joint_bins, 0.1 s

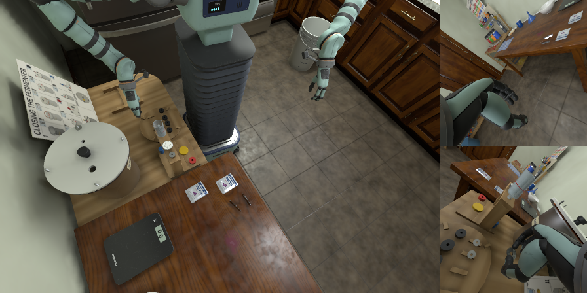R joints 17 103 -94 131 -22 -52 148, 180 -435 115, 0 0 -100, 98 -20 0, 9, tips 15 23 91, 15 53 92, 5 37 55. L joints 62 87 -87 125 50 -45 78, 411 288 223, 0 0 -100, -97 26 0, 32, tips 13 -17 104, 17 -61 105, 3 -62 105. Torso joints 354. Base. Camera 780 -352 868, -38 23 -90, 38 92 7

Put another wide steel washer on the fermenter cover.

133 144 133 137 145 132 128 0 128 128 128 128 128 128 128 128 128 128 128 128 128 128 128 128 104 128 128 128 128 128 128 128 128 128 128 128 128 128
